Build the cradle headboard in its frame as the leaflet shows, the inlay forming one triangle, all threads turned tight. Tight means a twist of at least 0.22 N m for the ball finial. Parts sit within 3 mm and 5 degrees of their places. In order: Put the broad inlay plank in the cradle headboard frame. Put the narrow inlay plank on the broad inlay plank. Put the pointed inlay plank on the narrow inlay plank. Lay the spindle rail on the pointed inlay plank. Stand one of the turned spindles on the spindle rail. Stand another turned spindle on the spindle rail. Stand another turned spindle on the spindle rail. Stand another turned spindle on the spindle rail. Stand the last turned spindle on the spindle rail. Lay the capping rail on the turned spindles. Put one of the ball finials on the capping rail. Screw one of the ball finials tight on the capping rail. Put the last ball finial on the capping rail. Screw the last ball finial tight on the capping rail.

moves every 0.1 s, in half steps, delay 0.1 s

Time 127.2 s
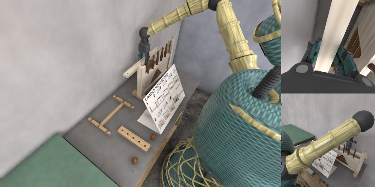C547 R511680517500600500582500443048e614563498

R531400474e555454478
R532400476e554456476
R532400476e553458474
R532400476e553462474
R534402472e554464473
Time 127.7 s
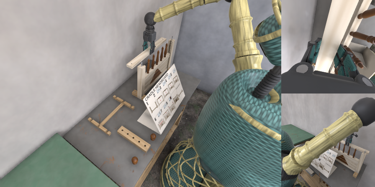C547 R521651510500600501582500443048e633548490

R538410470e554466473
R548428460e560470474
R557452452e564474476
R548484460
R531508474
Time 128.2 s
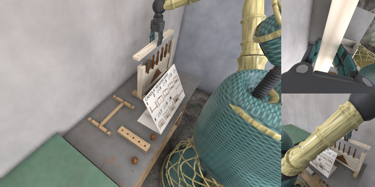C547 R533632500500600501582501443048e649541484

R514514488
hold
R501498497
hold
R499500498
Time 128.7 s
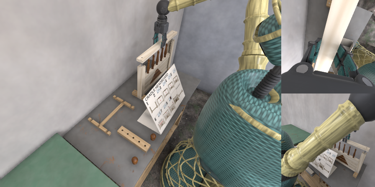C547 R536634498500600500582500443048e650541484

R499510498
R499520498
R500522500
R500516500
hold
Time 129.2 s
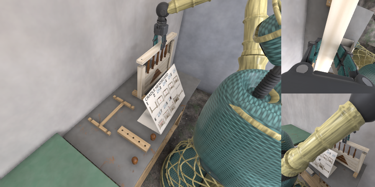C547 R536639498501600500582500443048e649542485

R499500498
R499498498
hold
hold
R501502497
R499506498
